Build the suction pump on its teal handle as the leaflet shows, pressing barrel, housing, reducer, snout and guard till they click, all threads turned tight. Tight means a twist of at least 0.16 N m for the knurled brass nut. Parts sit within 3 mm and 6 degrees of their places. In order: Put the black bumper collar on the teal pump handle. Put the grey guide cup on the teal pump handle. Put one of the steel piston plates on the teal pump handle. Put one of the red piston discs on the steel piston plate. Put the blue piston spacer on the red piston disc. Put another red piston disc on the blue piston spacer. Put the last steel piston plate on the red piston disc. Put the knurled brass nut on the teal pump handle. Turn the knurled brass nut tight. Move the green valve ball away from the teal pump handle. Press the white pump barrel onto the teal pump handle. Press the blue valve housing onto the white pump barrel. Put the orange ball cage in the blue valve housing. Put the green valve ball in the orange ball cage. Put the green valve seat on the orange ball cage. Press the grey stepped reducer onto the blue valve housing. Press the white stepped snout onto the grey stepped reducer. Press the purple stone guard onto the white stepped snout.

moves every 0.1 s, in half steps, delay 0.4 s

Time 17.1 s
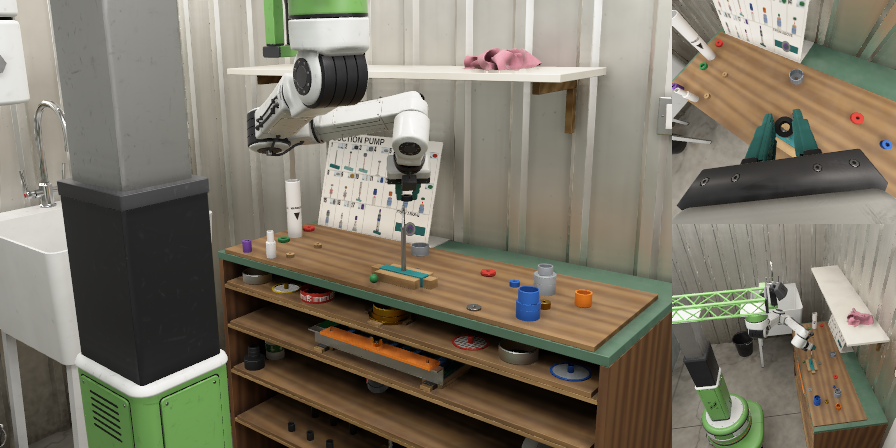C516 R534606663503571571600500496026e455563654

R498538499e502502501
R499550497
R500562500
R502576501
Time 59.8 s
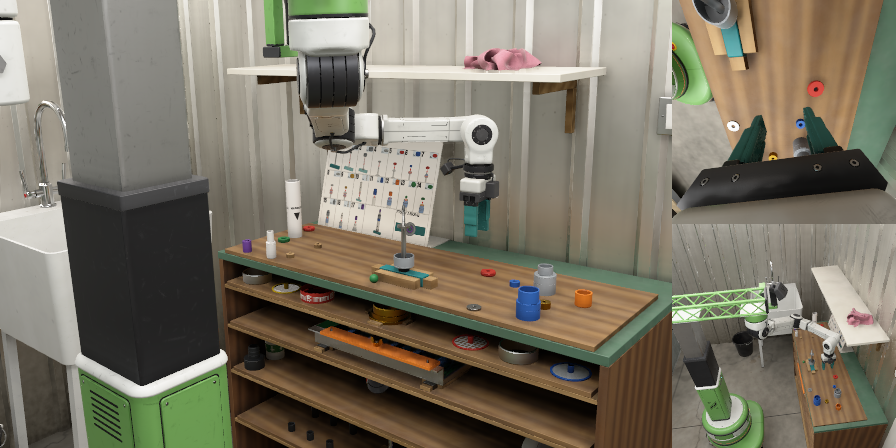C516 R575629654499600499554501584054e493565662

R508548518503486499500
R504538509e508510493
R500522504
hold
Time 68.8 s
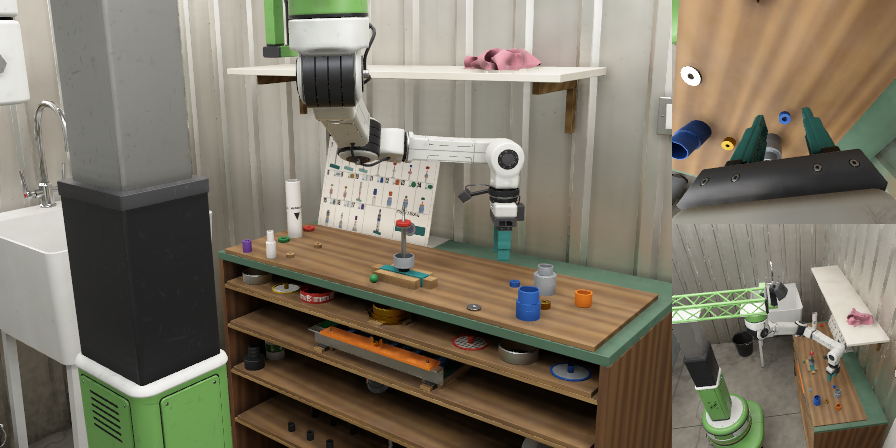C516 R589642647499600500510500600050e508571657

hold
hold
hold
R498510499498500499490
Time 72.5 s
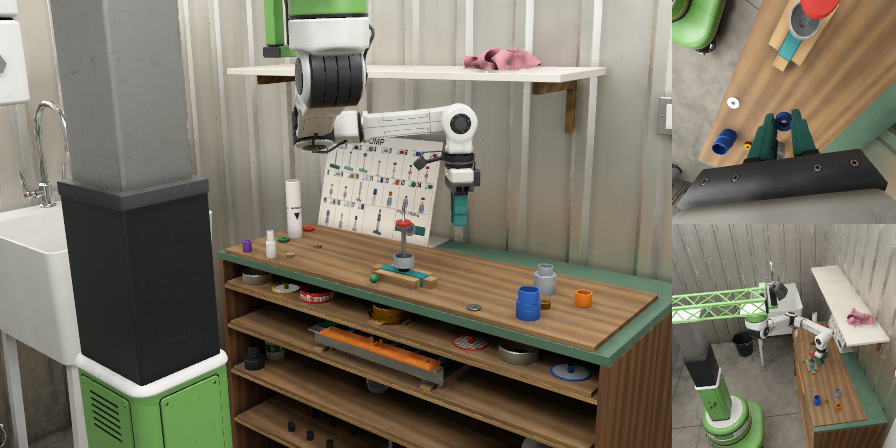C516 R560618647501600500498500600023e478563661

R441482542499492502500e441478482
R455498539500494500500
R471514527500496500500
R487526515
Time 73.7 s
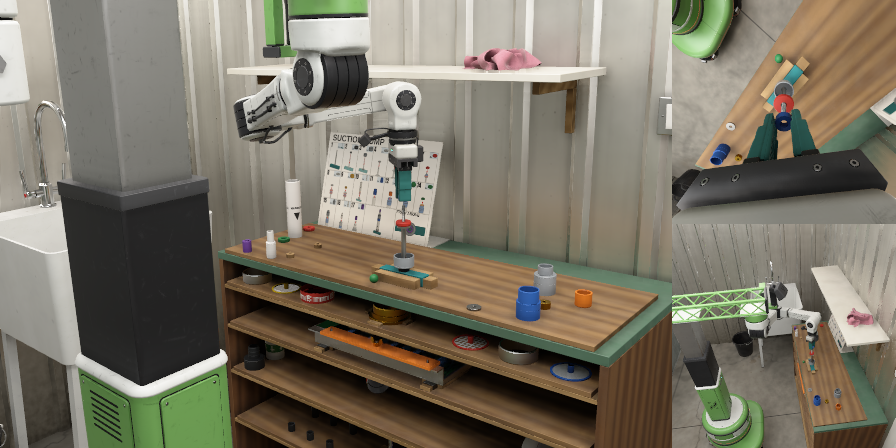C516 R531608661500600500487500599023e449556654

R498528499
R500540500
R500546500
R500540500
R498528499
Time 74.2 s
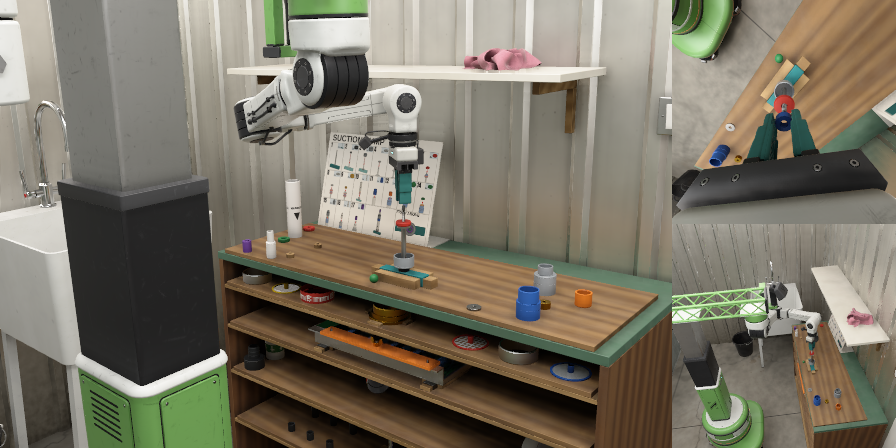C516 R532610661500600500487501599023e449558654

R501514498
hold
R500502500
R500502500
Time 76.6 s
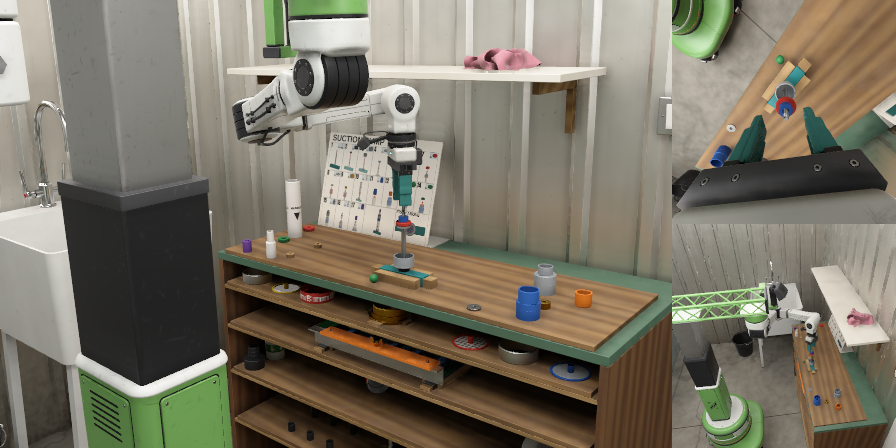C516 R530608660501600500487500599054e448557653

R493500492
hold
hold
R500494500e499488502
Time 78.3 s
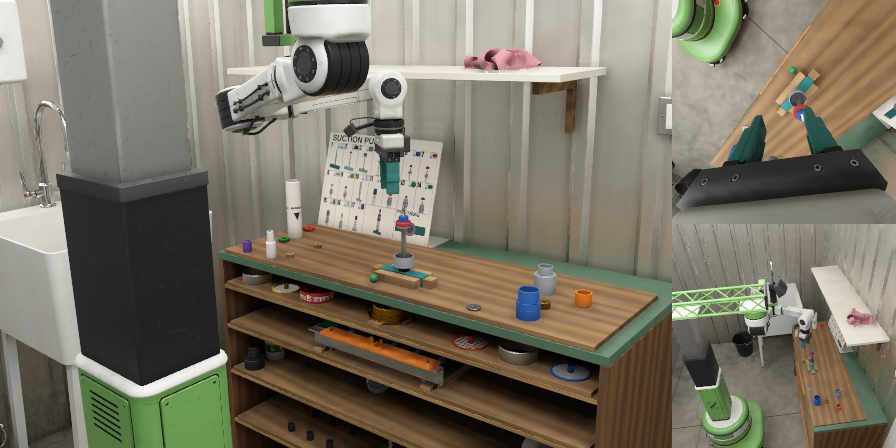C516 R523600652500600500487500599054e440550649

B505542500
B505547500
B505551500
B506554500
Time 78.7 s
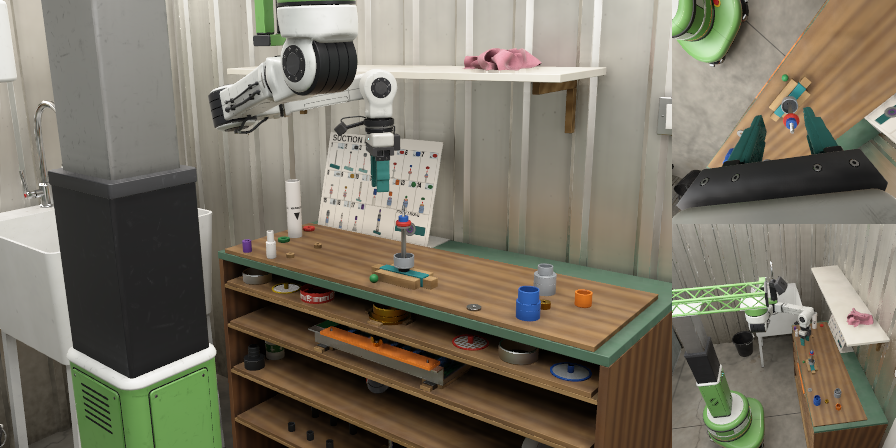C516 R517600659500600500487500599054e434550656

B506556500
B506557499
B506557499
B506556500
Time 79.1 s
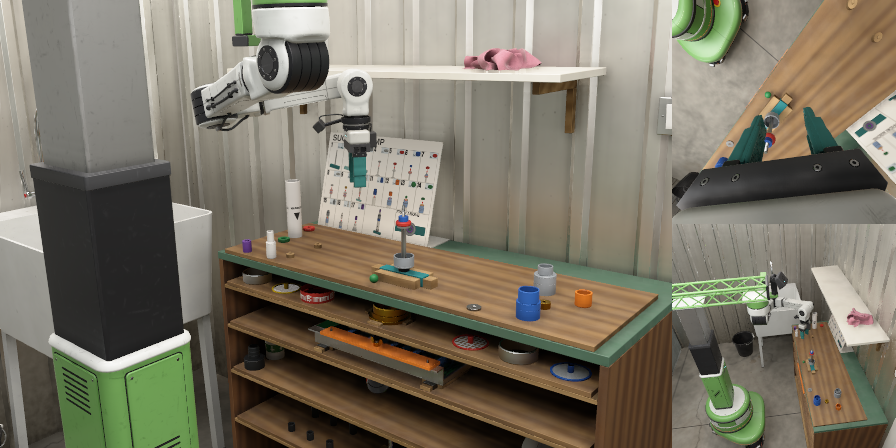C516 R503600674500600500487500599054e421550672

B506554500
B506550500
B505546500
B504541500
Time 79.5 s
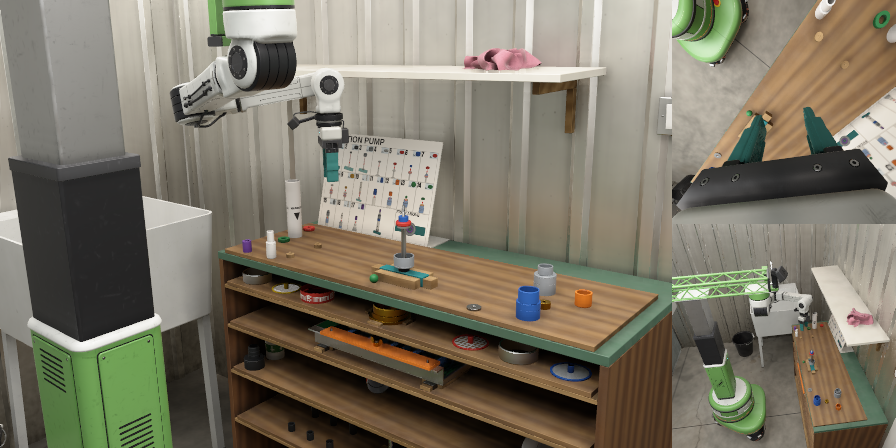C516 R487600693500600500487500599054e405550691

B504536500
B503529500
B502522500
B501514500
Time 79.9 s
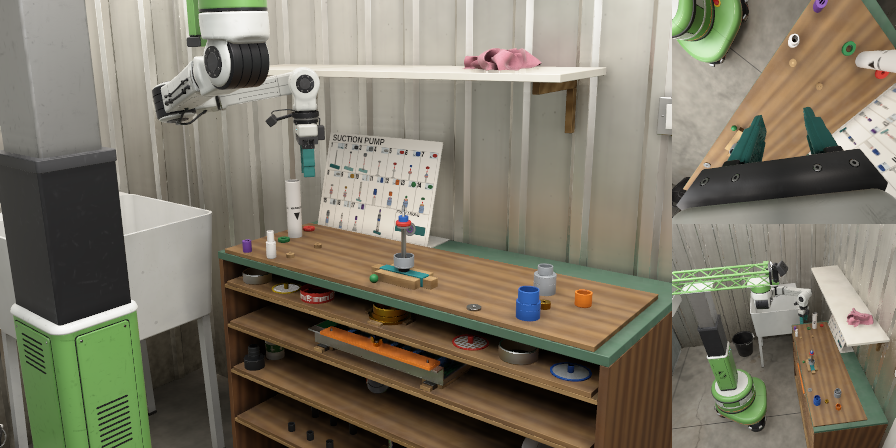C516 R473600710500600500487501599054e390550707

B501506500
hold
hold
hold
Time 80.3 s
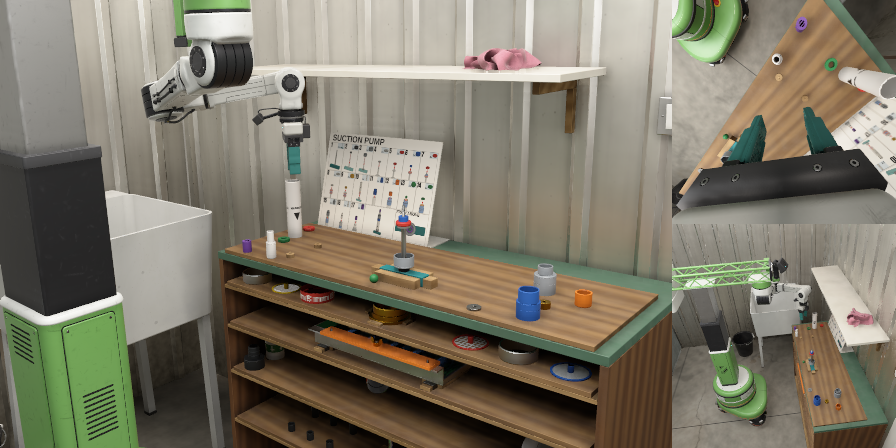C516 R464600720501600500487501599054e382550717

R480498479
R463498460
R458498453
R464500461
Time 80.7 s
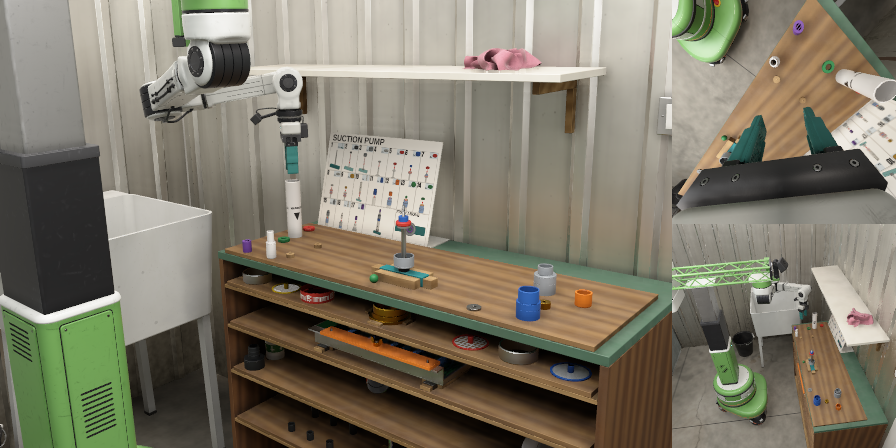C516 R463600721501600500487501599054e381550719

R479502476
hold
hold
hold
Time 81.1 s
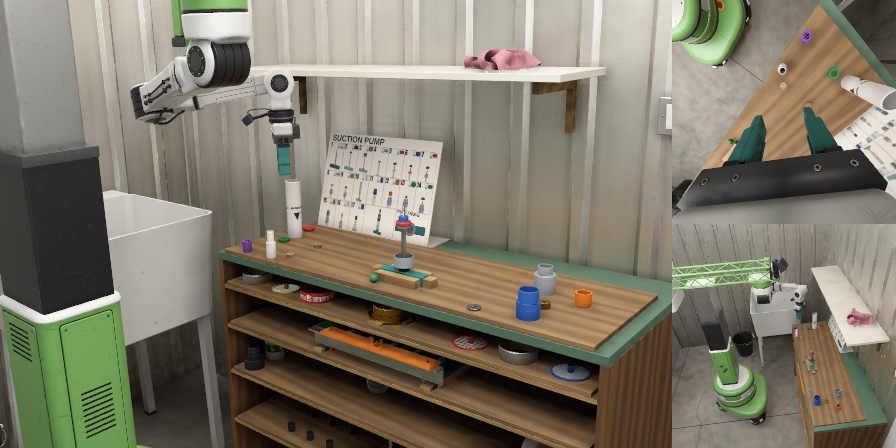C516 R457600715501600500487500599054e375551714

R500498500
B503498500
B510490500
B519481500
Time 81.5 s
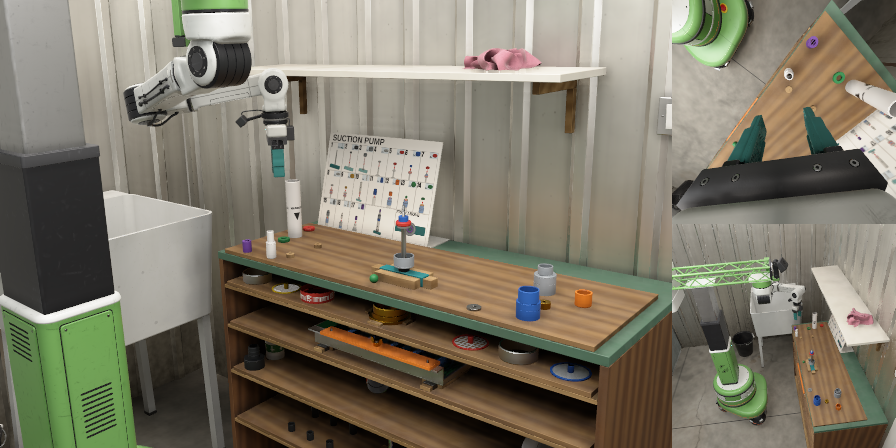C516 R455600712501600500487500599054e372552712

B524475500
B524475500
B519481500
B510490500
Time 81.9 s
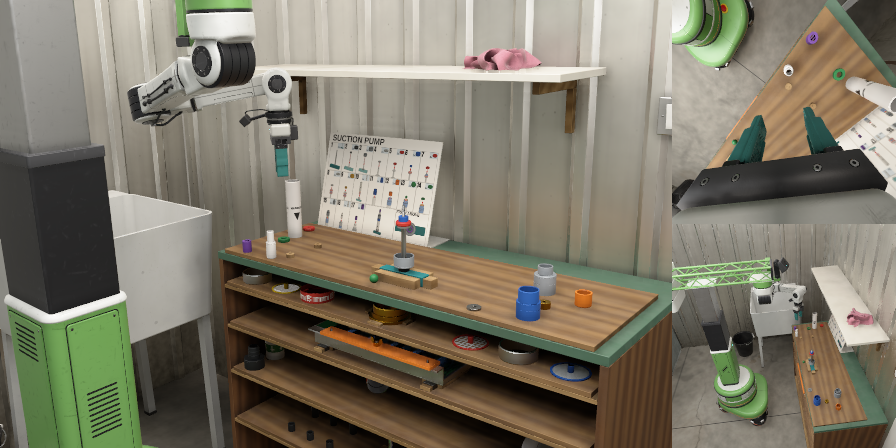C516 R459600712501600500487501599054e375551712

hold
hold
hold
hold
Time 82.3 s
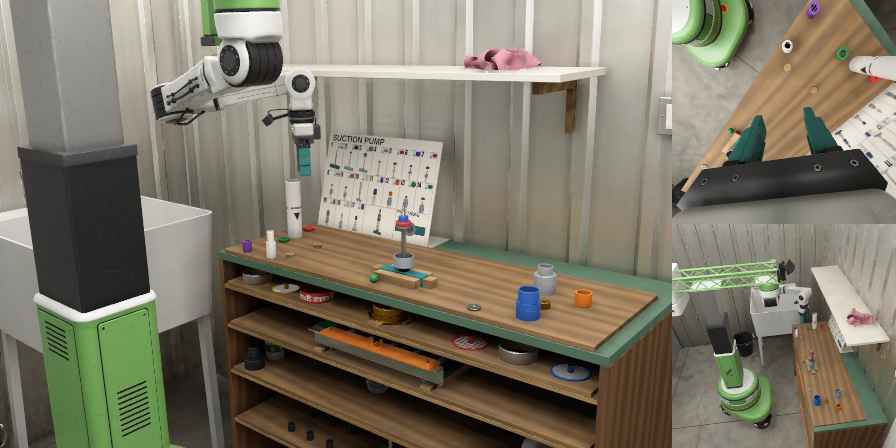C516 R472600713500600500487501599054e389551712

hold
R506528522501510498500
R514556545502520497500
R523566557501530494500
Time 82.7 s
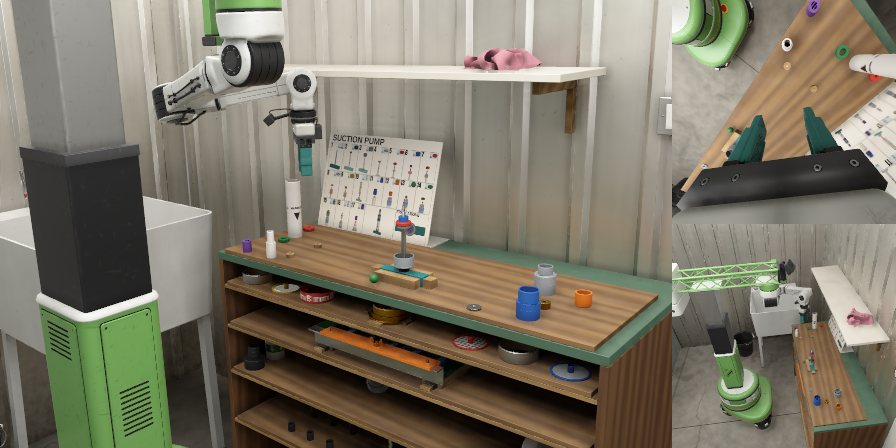C516 R473600712500600500487500599054e390551712

R531558559500536491500
R540552567500540491500
R545550574499540493500
R545546583498540495500
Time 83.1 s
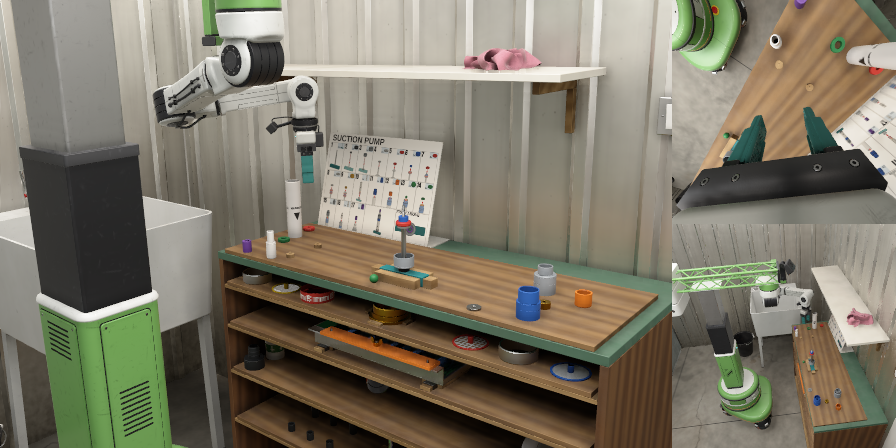C516 R474608718502600500497500600054e391553712

R541540590498540495500
R532532601501540494500
R521526609501540494500e548490532
R507522612498540495500
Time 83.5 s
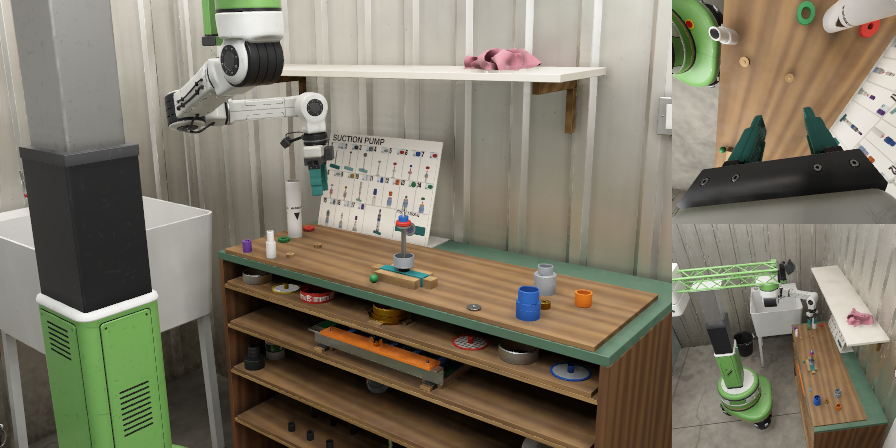C516 R482619733507600497525501597054e397557715

R495518614498540495500
R486520609498540495500
R478522600499540497500
R469530583498540496500
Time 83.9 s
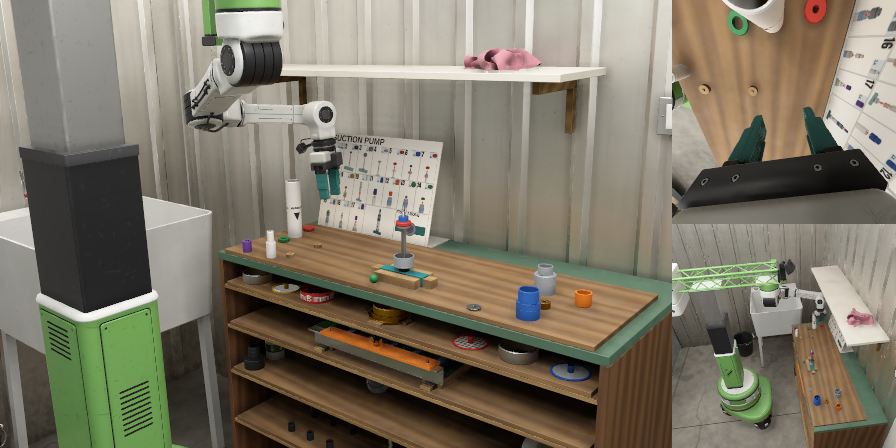C516 R488626754509599494552501586054e407557722

R461538565498540496500
R454548541498540496500
R451556521498538496500
R455560502498532496500
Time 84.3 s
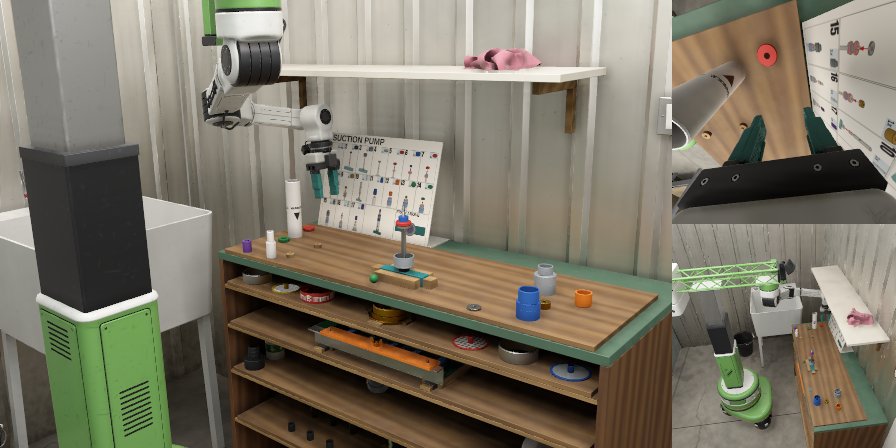C516 R485631775509599489574501567054e418556727

R463556493497524498500e503520490
R477548492498514499500e507516495
R489536496500506500500
R498520499
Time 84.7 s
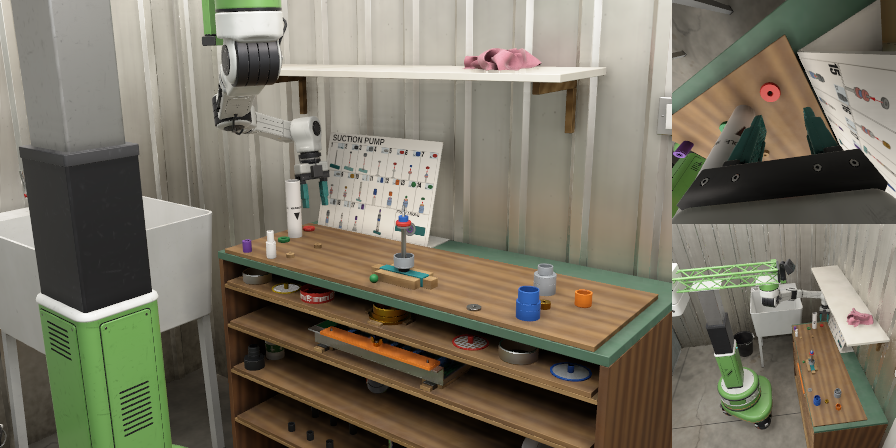C516 R475642783508598483590500544054e425559728

R500508500
hold
hold
hold
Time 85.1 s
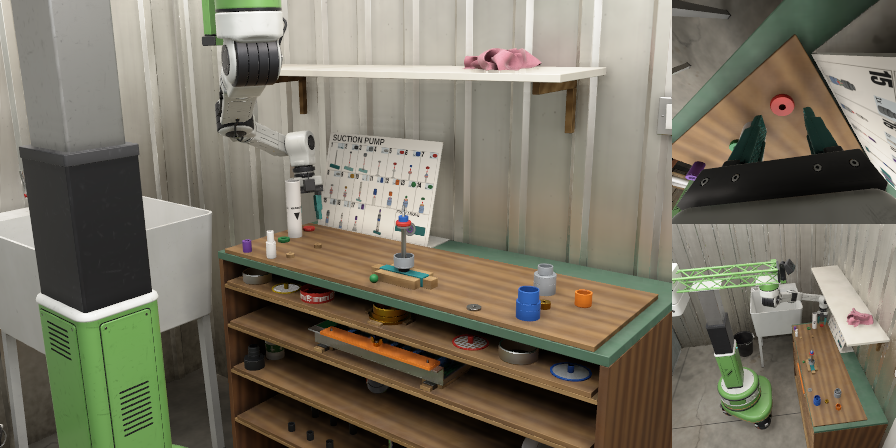C516 R471651782507598481593500536054e427563727

hold
hold
R501498498
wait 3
R500510500
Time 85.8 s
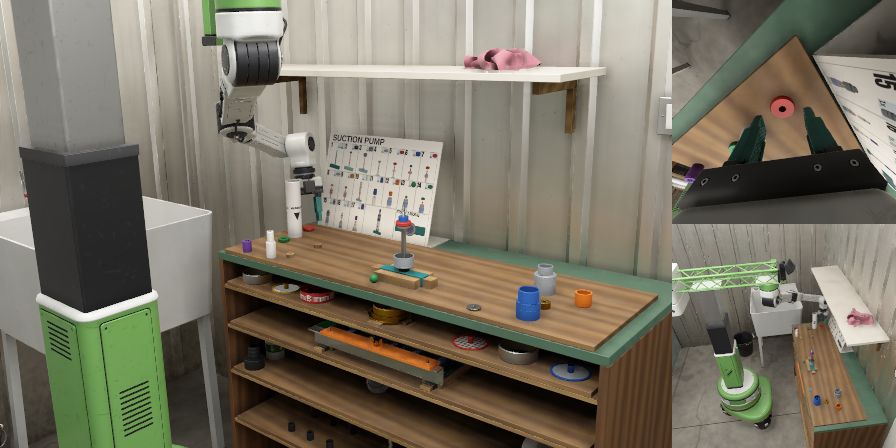C516 R471651782507598482593500536054e427564726

R499522497
R499528497
R498526499
R500516500
hold
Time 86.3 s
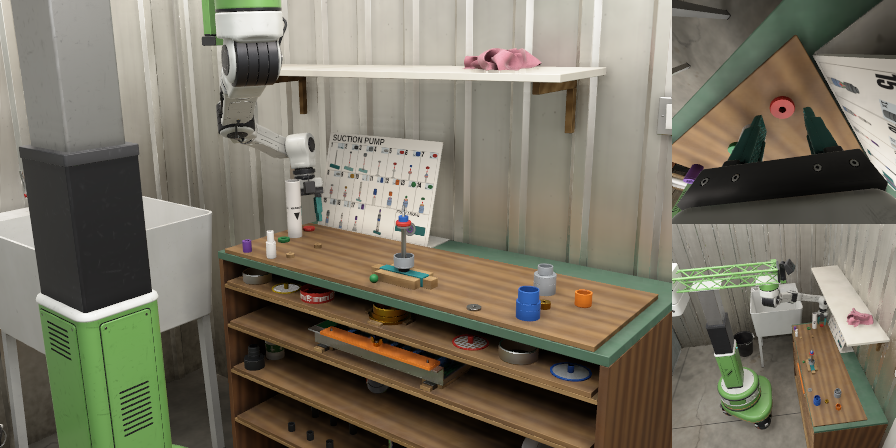C516 R471653781507598481593500536054e427564726

R500500500
hold
hold
R500498500500502500460
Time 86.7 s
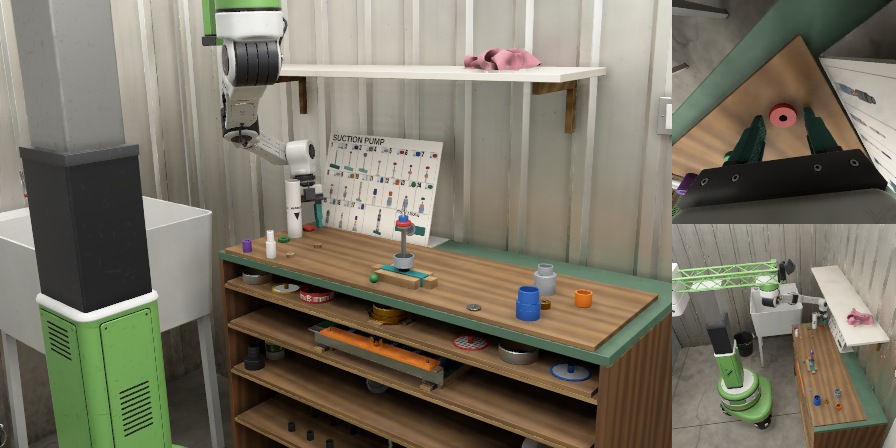C516 R471657781507598482593500536054e430567726

R500498500500502500460
R500500500500500500460
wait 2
R500498500500500500460
R500498500500500500461
hold
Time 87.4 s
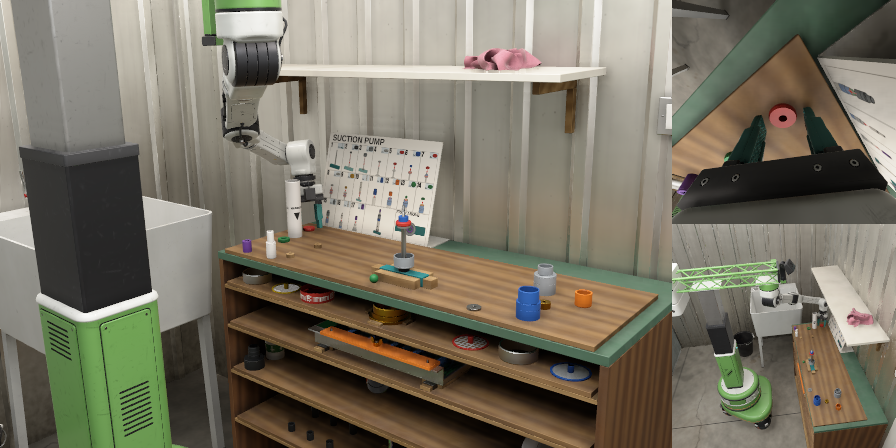C516 R471657781507598481594500535054e430567726

R502486501
R506464501500496500500
R517444503500488500500
R535432504500478500500
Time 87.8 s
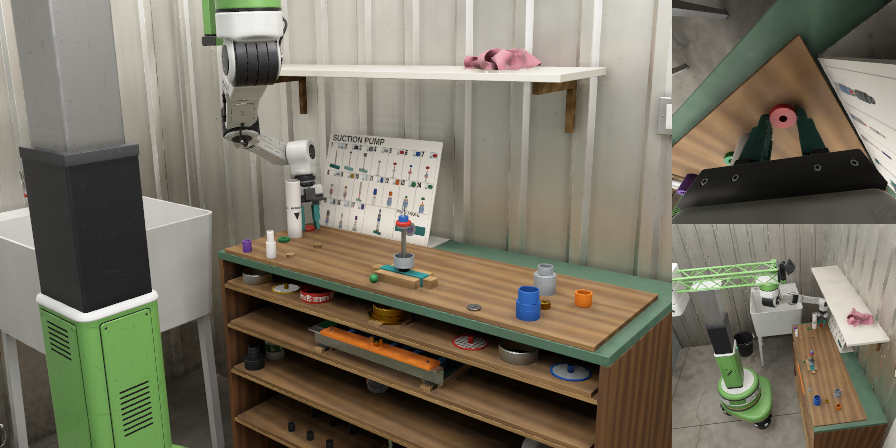C516 R471657781507598481593500536036e430567726

R551426492500470500500e482468511
R557428473500464500500e470472504
R554434446498464499500e458480497
R548444424498464499500
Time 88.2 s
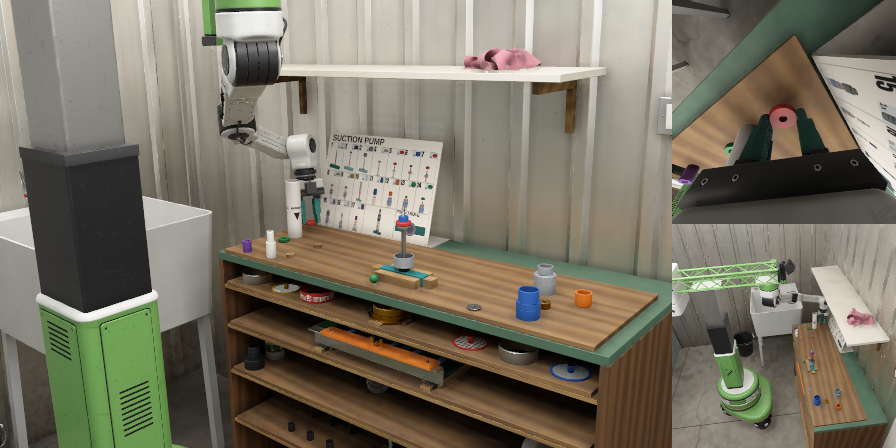C516 R473651782508598482592500539036e427564726

R541452408498468499500
R537460399498472499500
R532464394498474499500e461504480
R526468393497476501500e464502482
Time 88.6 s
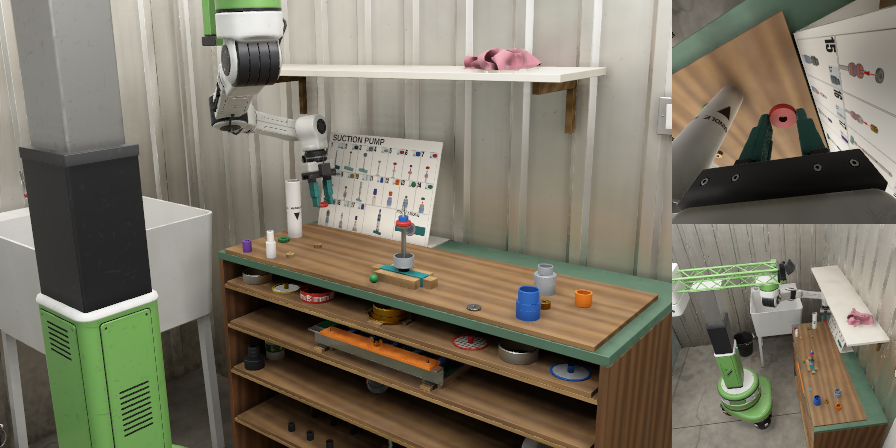C516 R483636776512598485580500560036e421559727

R520472392497478501500e469502482
R517474390498478499500
R512472390498480499500
R505472390497482501500
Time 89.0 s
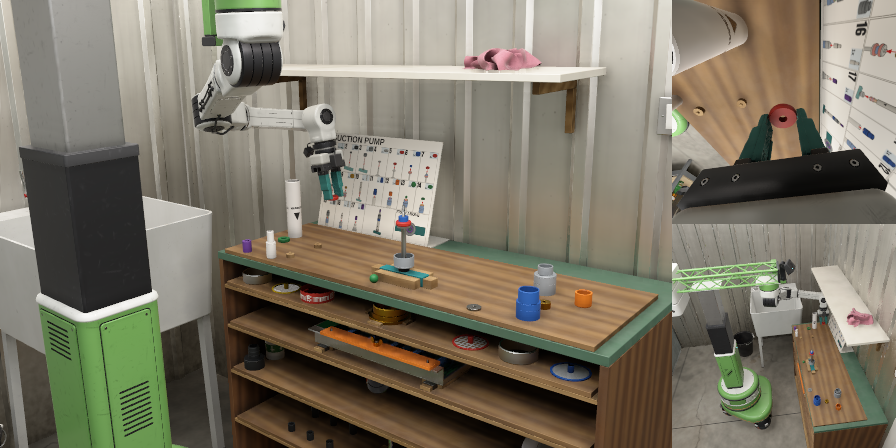C516 R491627756515598488565499576036e411559723

R502470391499484502500
R502468391500486500500
R513468392500490500500
R529470397497492501500e534510517
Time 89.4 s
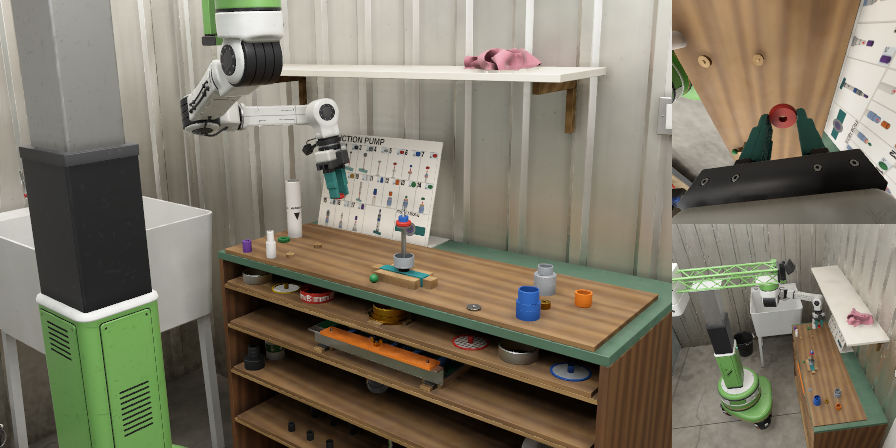C516 R495621734517598490553500585036e405560719

R546474402497494501500
R558476406500492500500
R566476409500492500500
R569478411498492499500
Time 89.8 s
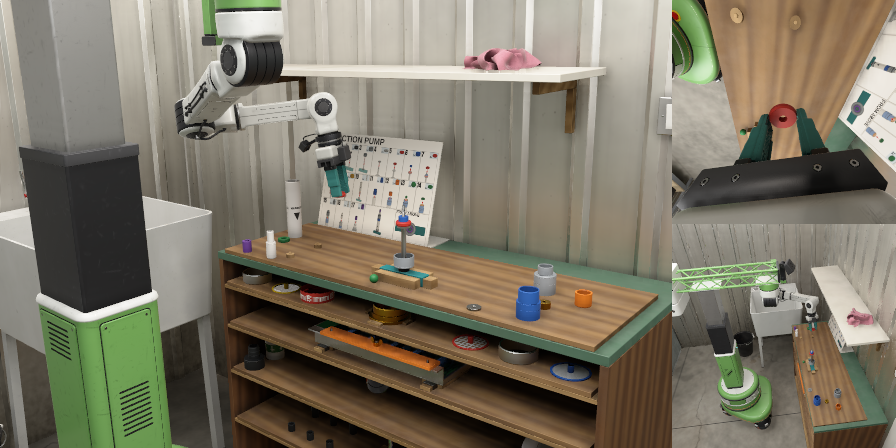C516 R496615711518598492544499590036e403562717

R570480413498492499500
R569482415500492500500
R567484418500492500500
R563488425500492500500e627494503
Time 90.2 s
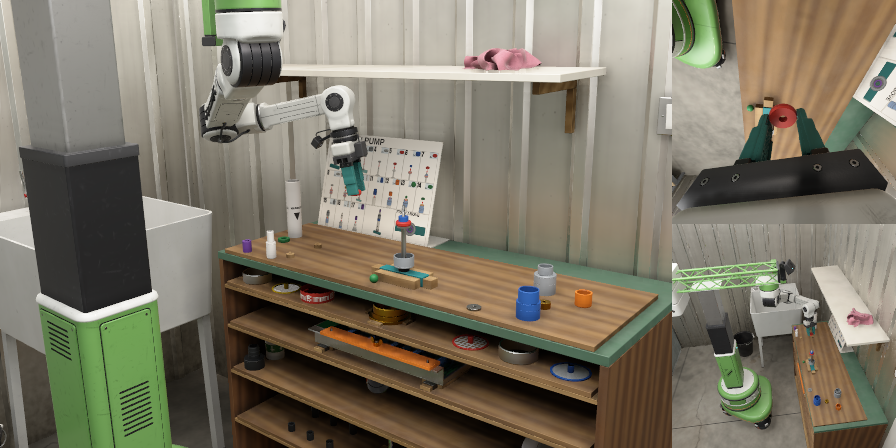C516 R505610694518598493539500592036e420566723

R555490435500494500500e612476506
R549494445501496498500e593482498
R538502457499496497500e564500488
R523512472
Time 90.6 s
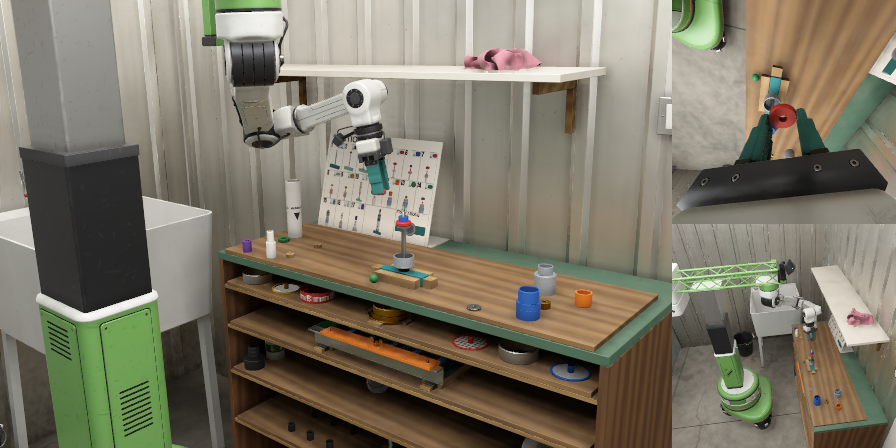C516 R521606674518598493533500594036e447571725

R511514485
R503508495500500500500
hold
hold
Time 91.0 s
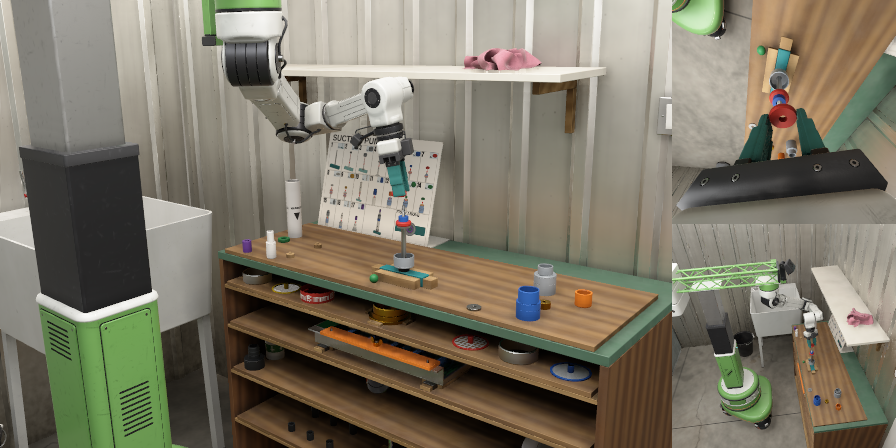C516 R532605662519598494529500596036e467568725

R500504500
R501510503
R501518503
R500524500
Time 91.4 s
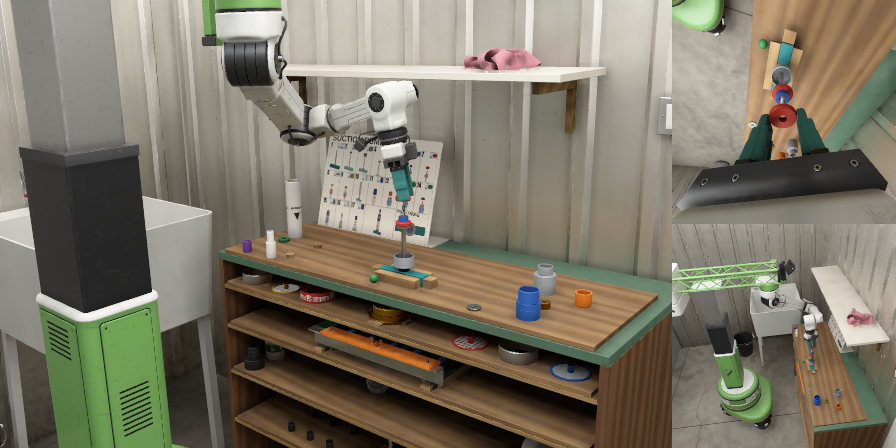C516 R533607660519598494529500596036e469570724

R498530499
R498532499
R500526500
R500520500
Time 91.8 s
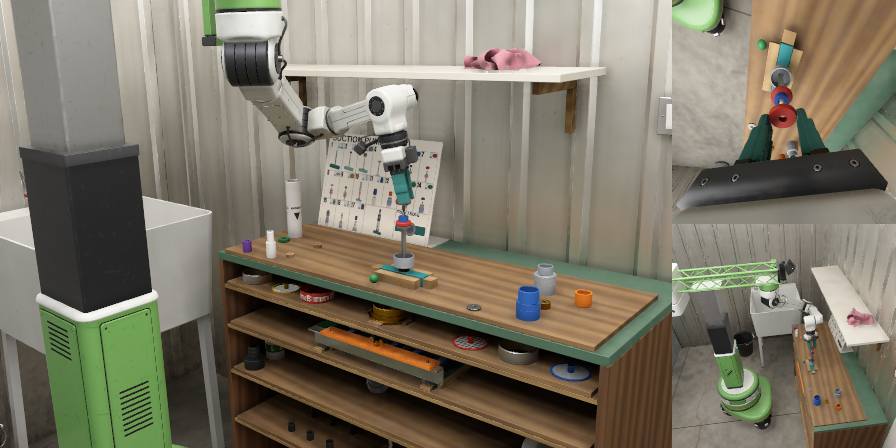C516 R533610661519598494529500596036e468571724

R500510500
hold
hold
R500500500500500500515
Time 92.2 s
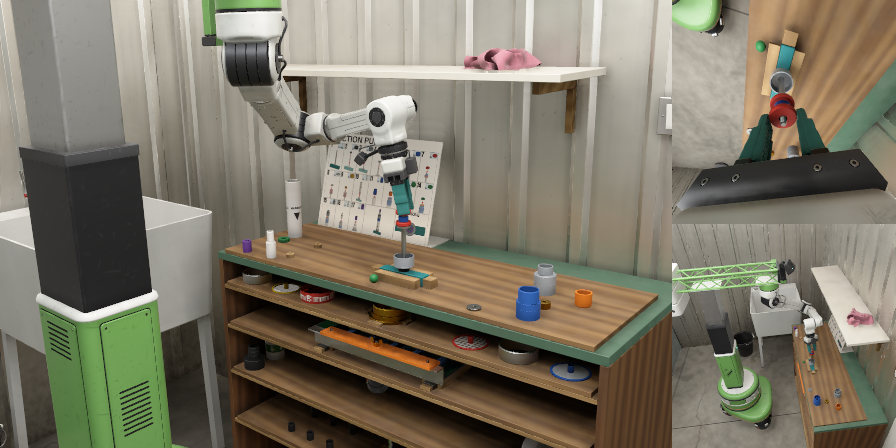C516 R533616660519598494529500596036e466573722

hold
hold
hold
hold
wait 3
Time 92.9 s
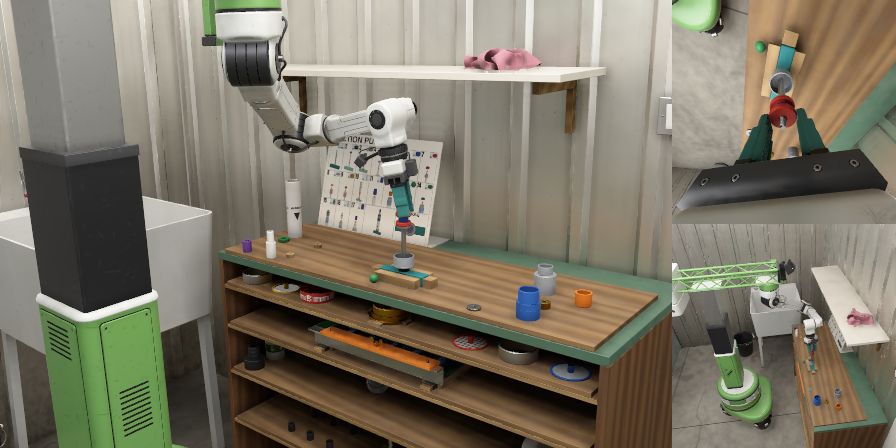C516 R533617661519598494529500596036e465574722

R500470500
R501446498500498500500
R505444491501494503500
R512460479501490503500e552482497
R524484461501484503500e575472490
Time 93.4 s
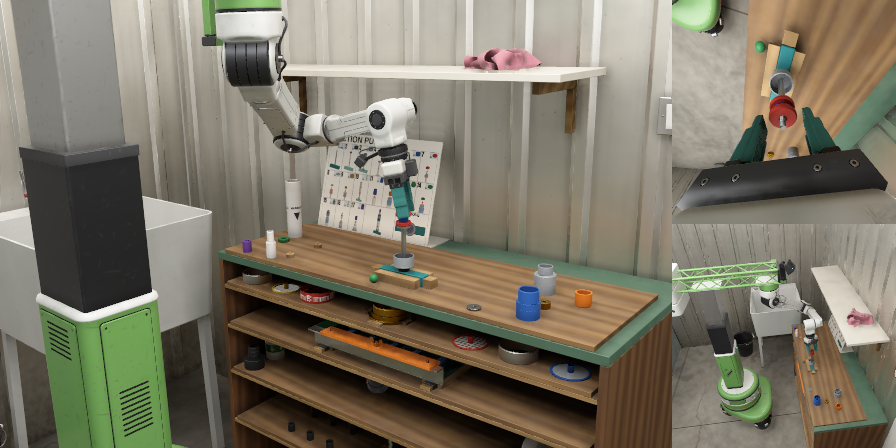C516 R533617661519598494529500596051e465574722

R536506445502478505500e593480474
R547528430501472507500e597506451
R552542421501470507500e596512440
R551556419501468507500e591508437
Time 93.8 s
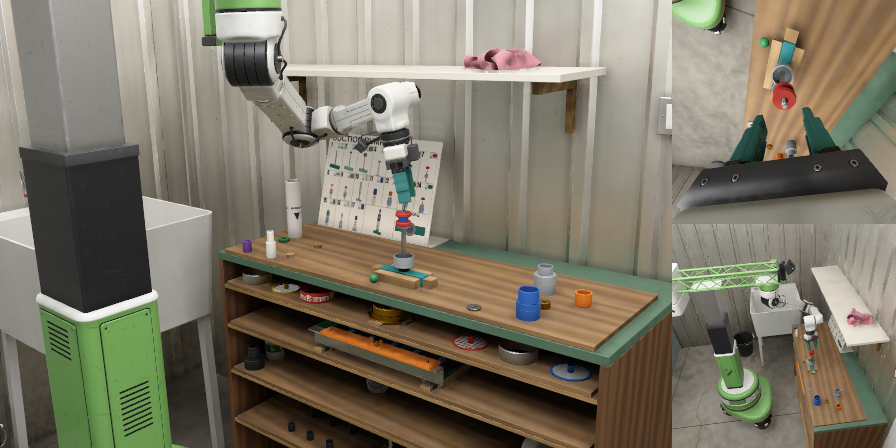C516 R534607659518598495525500597051e472570723

R549564422500466509500e576518431
R547570425498466508500e557534424
R545574429498466508500e544540422
R544578431499466506500
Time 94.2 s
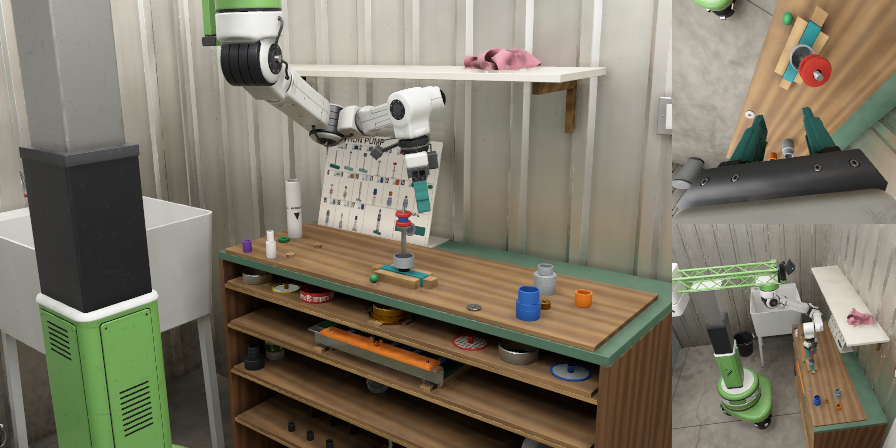C516 R543612645514599499507500600051e492569714

R543578432499468506500
R540574438497470505500
R535566446497472505500
R526560458498476503500
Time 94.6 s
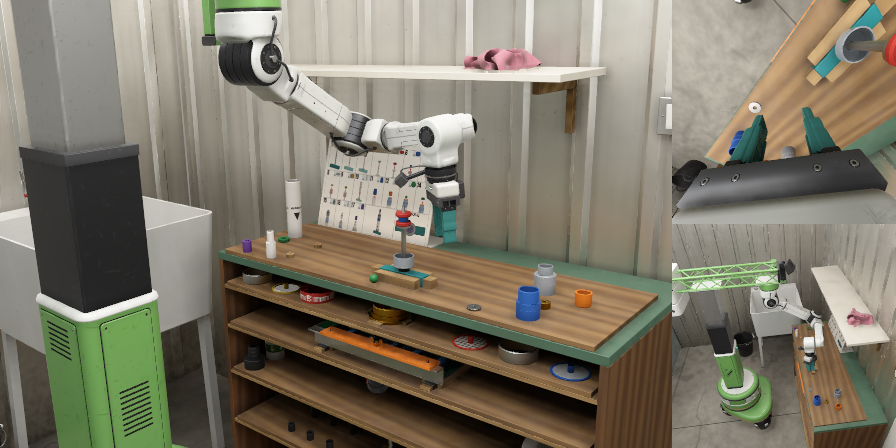C516 R553626629507600501482500598051e506575699

R521554468496480502500
R513546482497488501500
R506536494
R501522498
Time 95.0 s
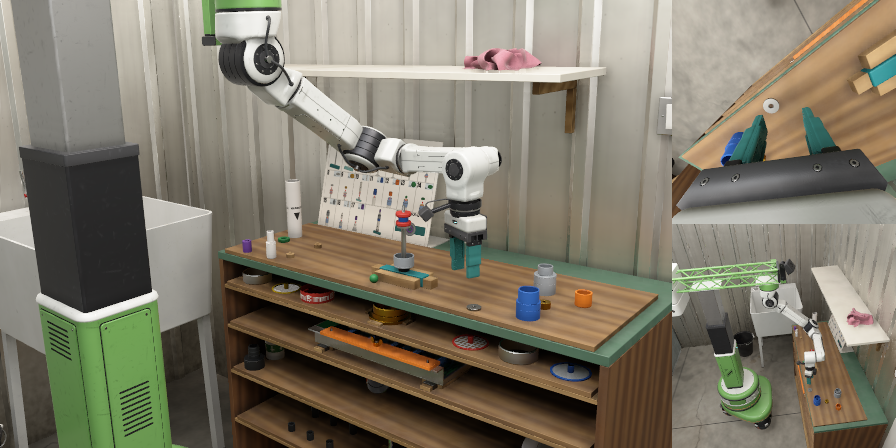C516 R562641616501600501461499592051e512582682

hold
hold
hold
R501510503500500500497
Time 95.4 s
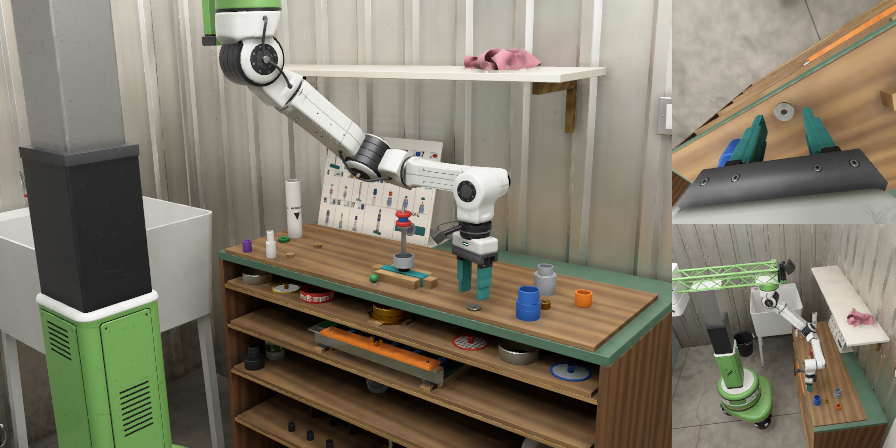C516 R564651612500600500452500588051e512585675

R501522503
R499530502
R500528500
R500516500
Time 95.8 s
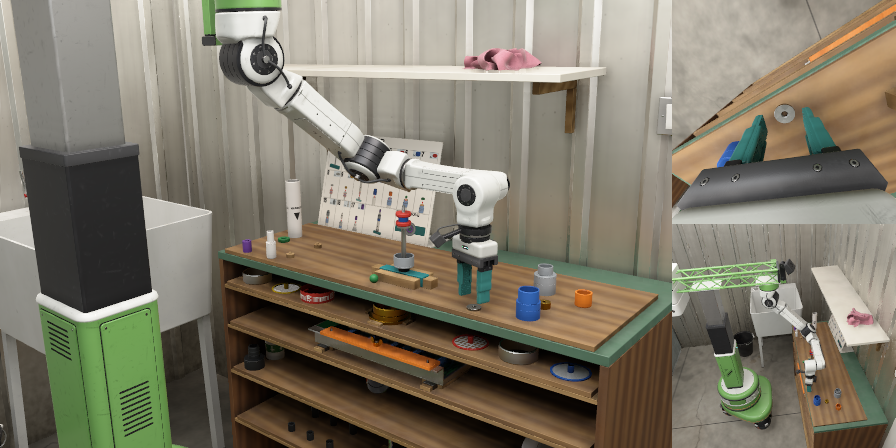C516 R565652612500600500453500588051e512586675

hold
R500500500
hold
hold
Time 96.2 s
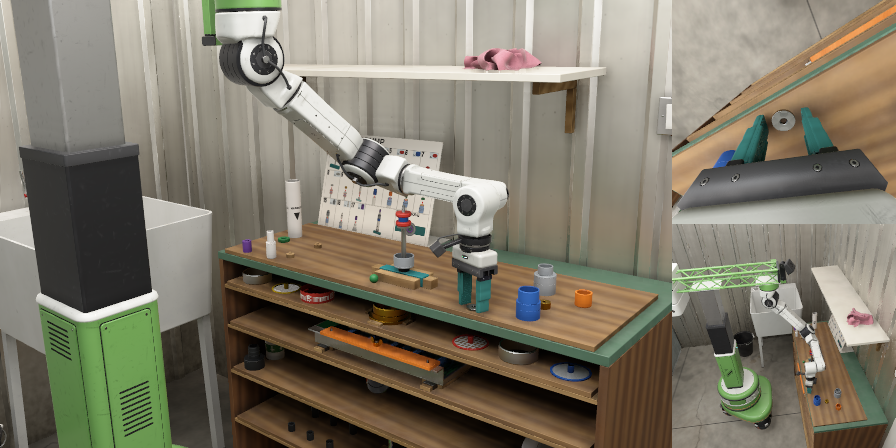C516 R565658612500600500453500588048e510587674

hold
hold
R500500500500500500460
R500500500500500500460
R500500500500500500460
hold
R500500500500500500462
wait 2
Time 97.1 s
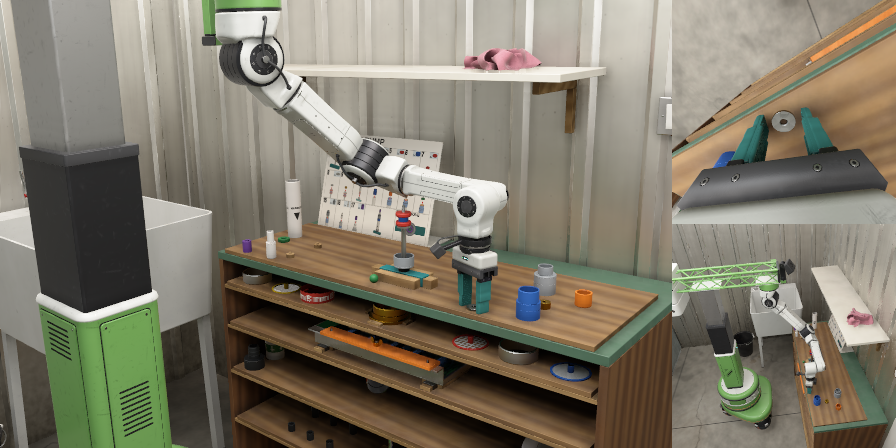C516 R565658612500600500453500588043e510588674

hold
R499484502500498500500
R499458502500496500500
R496430507500492500500
R488412516500488500500
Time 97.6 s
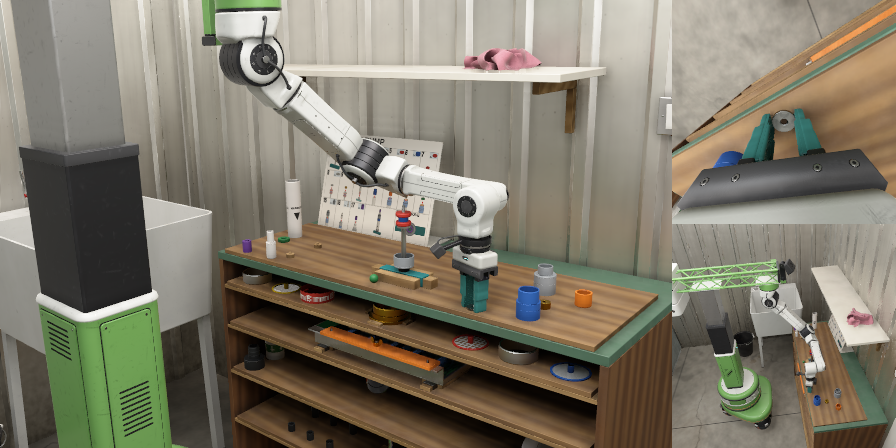C516 R565658612500600500453500588031e510588674

R479404529500482500500e496482544
R470406541499480502500
R465414554501480503500e483484555
R458420561501482503500e484466569
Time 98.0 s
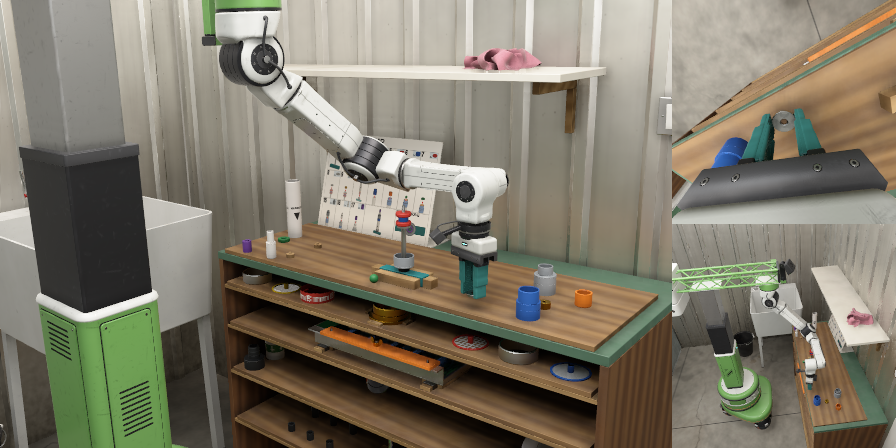C516 R564648613500600500449500586031e511586676

R455424567502482501500e489440584
R453426570500480500500e489422593
R451432571499480502500e486410593
R449436574501480503500e476408590
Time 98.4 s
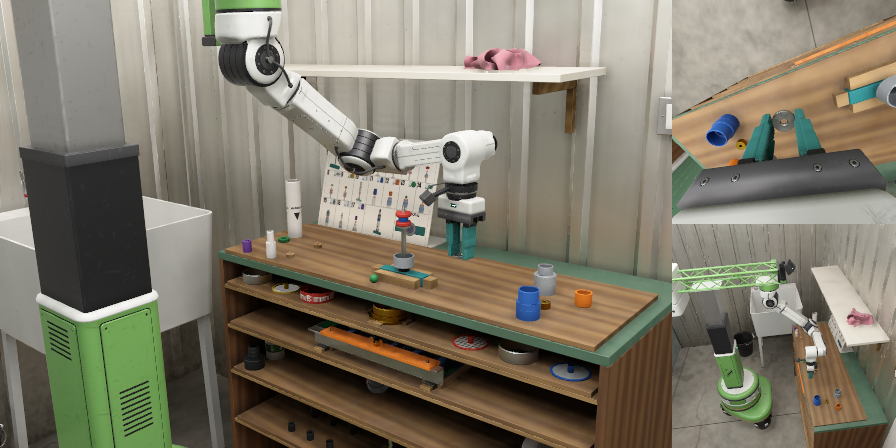C516 R558629622500600499438501578031e508583686

R448440576501480503500e458432577
R448448576499480502500e445440572
R449460574499482502500e436448567
R452470569499484502500e434460555
